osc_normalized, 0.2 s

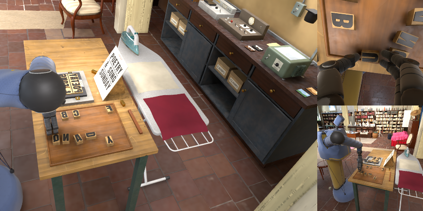R 515 -180 898, 0 0 -100, 12 -99 0, 57, tips 0 -40 176, 15 39 178, -15 39 178. Base. Camera 507 -1172 1917, 40 65 -64, 91 -38 18

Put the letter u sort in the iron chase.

[-0.003, -0.003, -0.016, 0.000, 0.000, 0.000, 0.25, 0.000, 0.000, 0.000, 0.000, 0.000, 0.000, 0.000, 0.000, 0.000, 0.000, 0.000, 0.000]
